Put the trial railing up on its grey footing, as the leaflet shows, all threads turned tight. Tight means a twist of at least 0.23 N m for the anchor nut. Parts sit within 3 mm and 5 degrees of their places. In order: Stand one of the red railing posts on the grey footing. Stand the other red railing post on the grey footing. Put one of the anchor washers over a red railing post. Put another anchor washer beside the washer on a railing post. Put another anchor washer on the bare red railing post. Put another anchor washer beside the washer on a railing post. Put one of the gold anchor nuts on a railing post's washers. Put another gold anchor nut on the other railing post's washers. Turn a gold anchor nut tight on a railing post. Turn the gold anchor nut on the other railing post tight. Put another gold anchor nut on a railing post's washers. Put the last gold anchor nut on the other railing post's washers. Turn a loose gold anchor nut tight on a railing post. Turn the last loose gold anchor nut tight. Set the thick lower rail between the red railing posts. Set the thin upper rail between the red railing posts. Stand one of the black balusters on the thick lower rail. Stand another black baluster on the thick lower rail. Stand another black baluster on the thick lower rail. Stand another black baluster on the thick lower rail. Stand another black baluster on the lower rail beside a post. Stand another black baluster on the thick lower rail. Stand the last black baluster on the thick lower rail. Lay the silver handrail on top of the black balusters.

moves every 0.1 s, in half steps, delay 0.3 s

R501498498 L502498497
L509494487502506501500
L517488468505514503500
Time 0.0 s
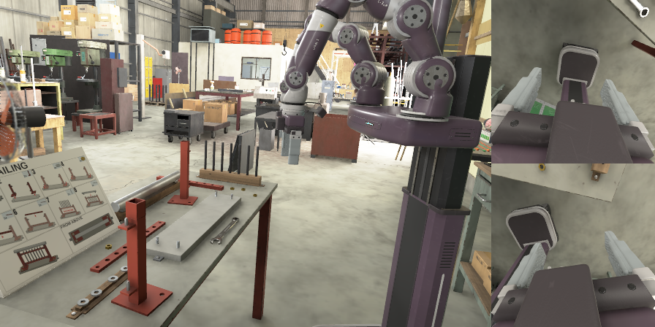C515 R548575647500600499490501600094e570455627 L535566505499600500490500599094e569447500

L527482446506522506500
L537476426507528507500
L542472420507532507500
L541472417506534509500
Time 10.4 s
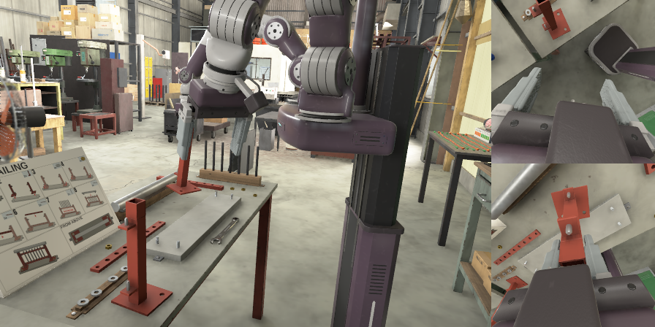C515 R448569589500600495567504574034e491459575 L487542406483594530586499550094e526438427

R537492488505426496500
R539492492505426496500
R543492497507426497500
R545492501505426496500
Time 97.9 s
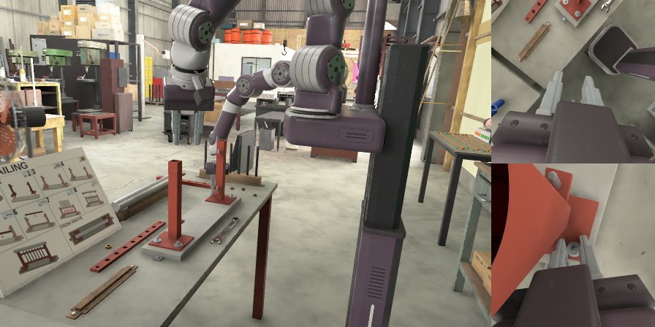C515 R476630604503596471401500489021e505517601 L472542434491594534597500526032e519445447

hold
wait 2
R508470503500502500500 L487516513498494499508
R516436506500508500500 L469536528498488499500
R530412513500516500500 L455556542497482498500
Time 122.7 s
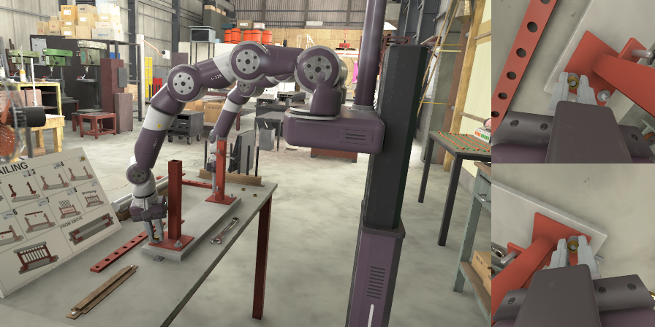C515 R475628606502596472478528593018e506516600 L441629494515596523598483506017e467513476

R504498498499522494500 L503498499504522505500
hold
R501498498501492503500 L500498500499492497500
R500498500500452514500 L501498498493452488500
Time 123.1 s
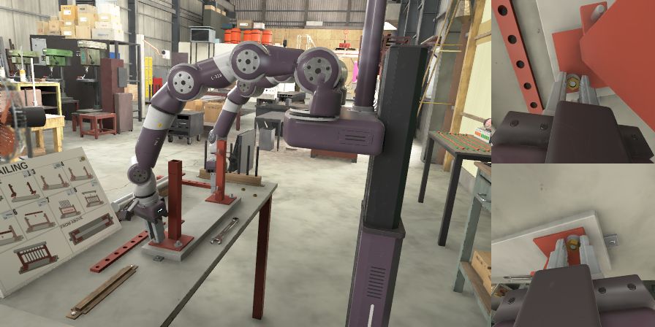C515 R476628606503596472549523584023e506516600 L441629494514596523579503439022e466513476

R501498498497410527500 L503498499486410478500
R501498498496392531500 L503498499483392474500
R502498501498390532500 L503498499483390474500
R503498499498388532500 L501498498485388473500
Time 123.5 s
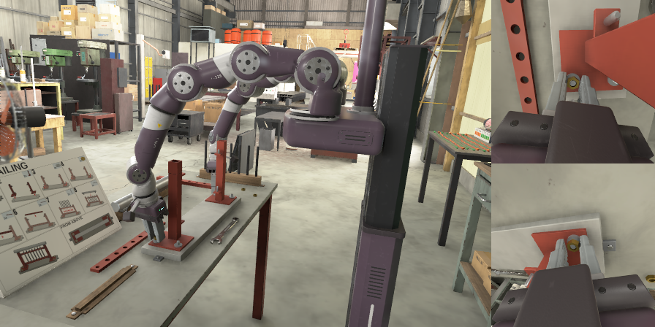C515 R476629606503596472535525590023e506516600 L441629494514596523588498452022e466513476

R501496498498388532500 L501498498483390472500
R501498498496390531500 L501498498482390473500
R503498499496390531500 L503498499483390474500
R503498499497388534500 L503498499485388473500
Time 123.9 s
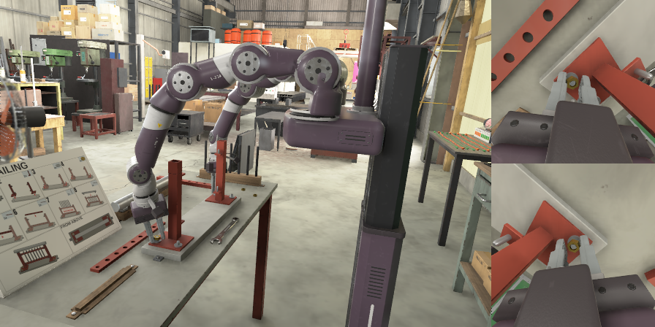C515 R476629606503596472440524576023e507517600 L441629494514596524586476545022e466513476

R500498500496398531492 L503498499485398476492
R501498498498438518500 L500498500491438484500
L502498501
L500498500500498500500
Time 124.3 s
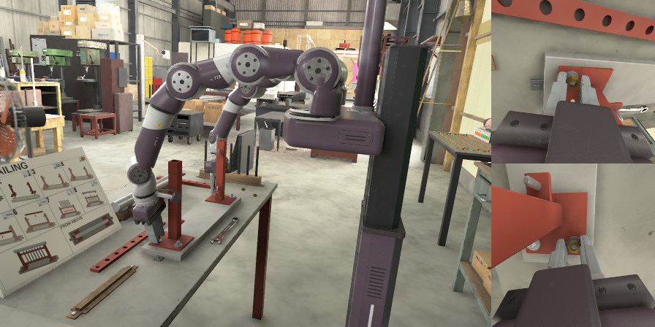C515 R476629606503596472400504503021e507517600 L441629494514596523517474595022e466513476

R503498499501508498497 L500498500501508503500
R503498499502548487500 L500498500508548513500
R503498499502590475500 L500498500514590522500
R503498499502608468500 L502498501517608528500
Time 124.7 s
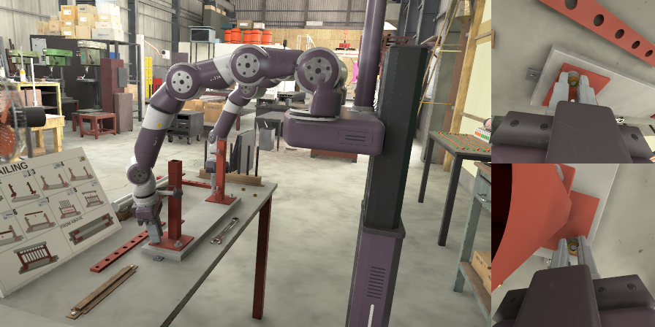C515 R476629606503596472401499486017e508518599 L441629494515596523499477597018e466513476

R503498499503610466500 L502498501517612528500
R503498499503610466500 L502498501517610526500
R504498498502612468500 L502498501518612527500
R504498498502612468500 L502498501519612529500
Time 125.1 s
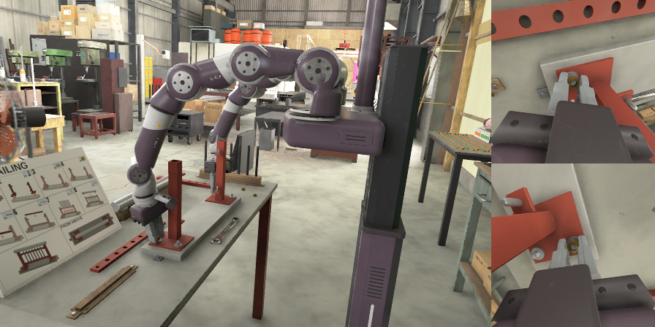C515 R475629606503596472415517550017e507517600 L441629494514596523563473573018e466513476

R504498498502612468500 L502498501517610528500
R504498498502612468500 L503498499517612528500
R504498498501602469510 L503498499517602526510
R504498498501562481505 L503500499512562515505
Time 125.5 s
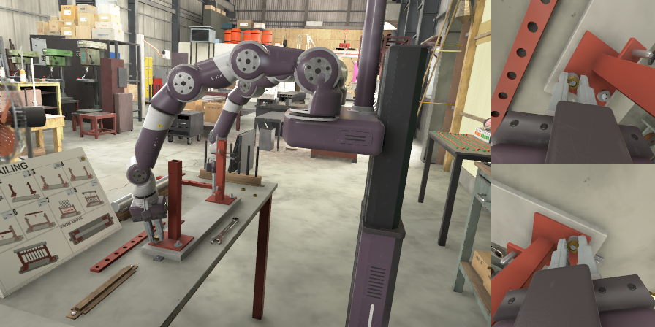C515 R475629606503596472489528595018e507516600 L441629494514596523599487495017e467513476

R504498498500520493500 L503500499504520505500
hold
R501498498498492503500 L500498500498492499500
R501498498497452515500 L500498500493452488500
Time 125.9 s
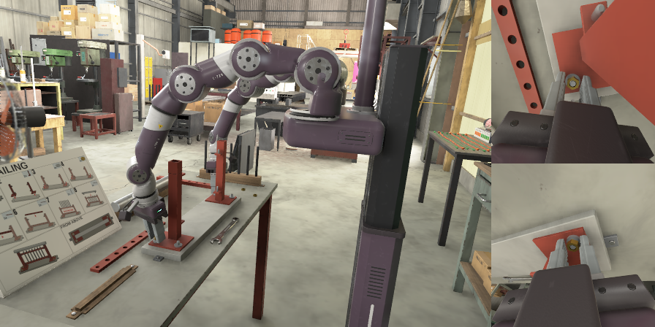C515 R476629606503596472548523584022e506516600 L441629494514596524580503440025e467514476

R503498499497410527500 L503498499486410478500
R501498498498392532500 L504498498482392473500
R500498500498390532500 L503498499483390474500
R501498498498390532500 L503498499485390473500
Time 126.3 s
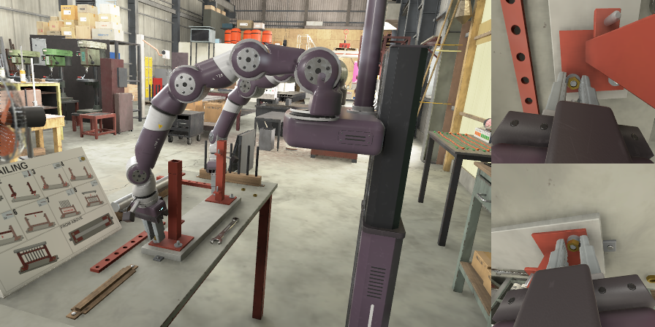C515 R476629606503596471525527593023e507517600 L440629494514596523592496461022e467514476

R503498499498390532500 L501498498485388473500
R503496499498388532500 L501498498482388473500
R501498498496390531500 L503498499483390472500
R501498498496390531500 L503498499485390473500
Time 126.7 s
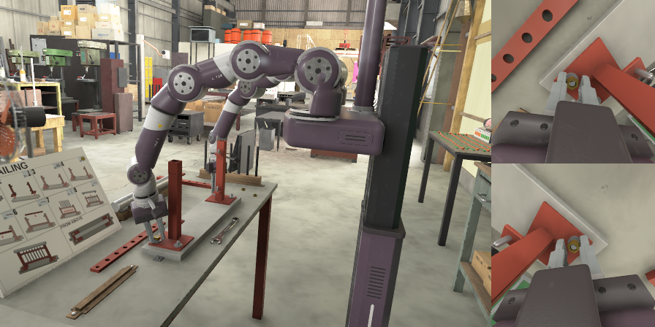C515 R476629606503596472440525576023e507517600 L441629494514596523586476545022e467513476

R503498499496396531492 L503498499485398476492
R503498499498438521500 L500498500490438486500
R503498499500478507500 L501498498496478495500
hold
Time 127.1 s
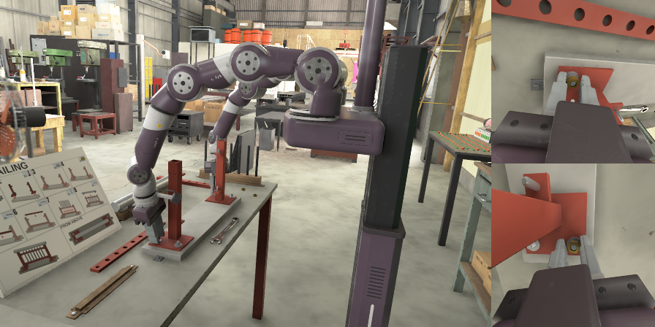C515 R476629606504596472400505504023e508518599 L441629494514596523517474595022e466513476

R503498499500500500497
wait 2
R503498499502548487500 L503498499508548513500
R503498499502596472500 L502498501516596523500
R503498499502610468500 L503498499517608526500
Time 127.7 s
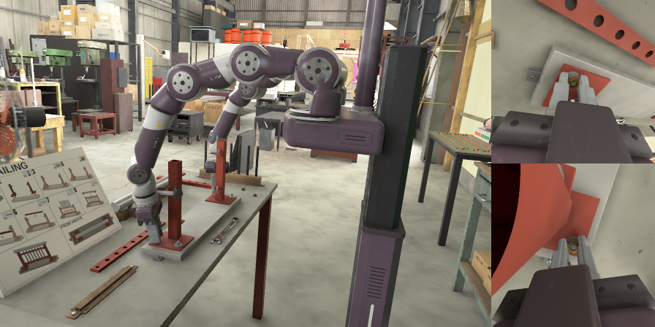C515 R476629606503596472401499485017e508518599 L441629494514596523498477597017e466513476

R503498499503610466500 L503498499517610528500
R503498499503610466500 L503498499517610528500
R504498498503610466500 L503498499517610526500
R504498498502612468500 L503498499517612526500
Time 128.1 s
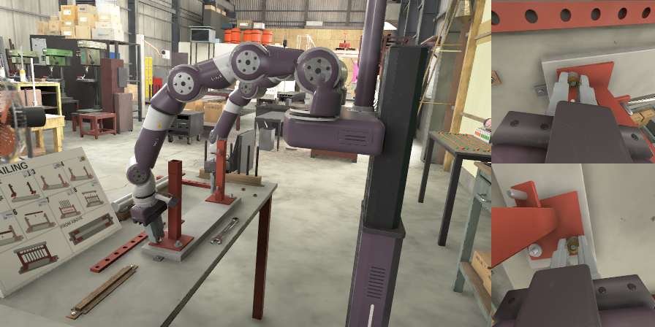C515 R475629606502596471410515541017e508517600 L441629494514596523554473579018e467513476

R504498498502612468500 L503498499517612528500
R504498498502612468500 L502498501519610529500
R504498498501602469510 L502498501517602526510
R504498498501562481505 L503498499509564516505
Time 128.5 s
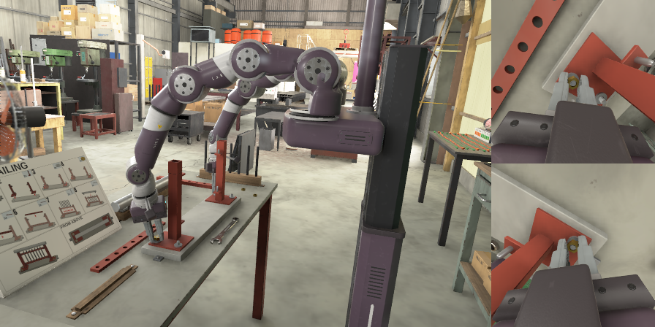C515 R475629606503596472478528593018e507517600 L441629494515596523598483506017e467514476

R501498498500520493500 L503498499504522505500
hold
R501498498501492503500 L501498498498490499500
R501498498499452516500 L501498498492452490500
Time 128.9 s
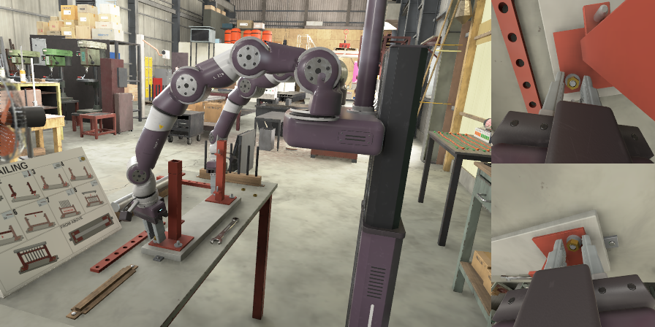C515 R476629606503596472548523584023e507517600 L441629494514596523580502440022e468515476

R501498498497410527500 L503498499486410478500
R503498499496392531500 L501498498485392473500
R503498499498390532500 L500498500485390473500
R500498500498388532500 L500498500482388473500
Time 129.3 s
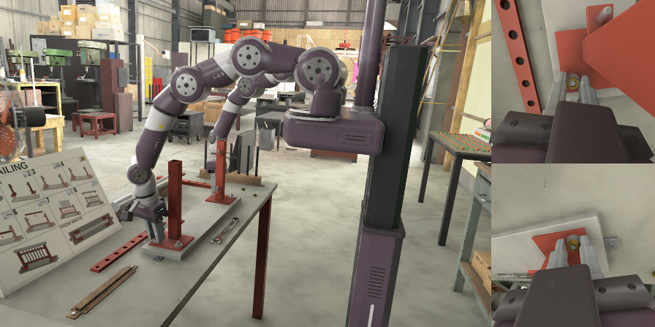C515 R476629606503596472534526590023e507517600 L441629494514596523588499452022e468514476

R501498498496390531500 L503498499482390473500
R503498499495388533500 L503498499485388473500
R503498499497390534500 L503500499485390473500
R503498499498390532500 L501498498482390473500
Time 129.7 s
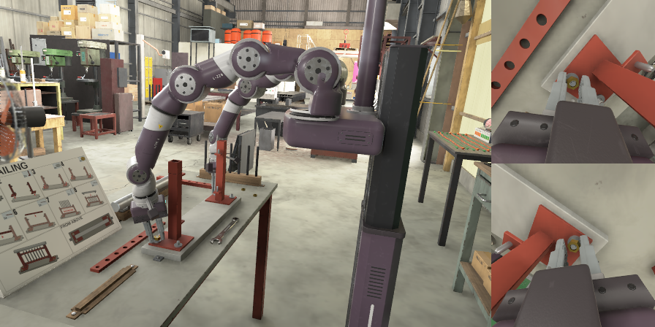C515 R476629606503596472450526583023e507517600 L441629494514596523591478535022e467514476

R501496498497398529492 L503498499483398474492
R501498498498438518500 L503498499491438484500
L503498499498478496500
R503498499501498503500
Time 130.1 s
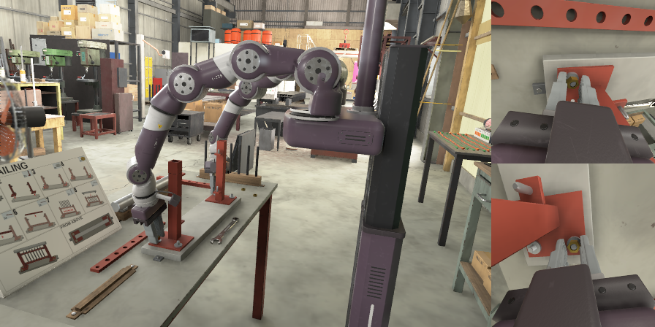C515 R476629606503596472401507513023e508518599 L441629494514596523526474593022e467514476

R503498499501508498497 L503498499502510501500
R503498499502548487500 L503498499508550510500
R503498499502590475500 L503498499514590522500
R503498499502610468500 L503498499518608527500
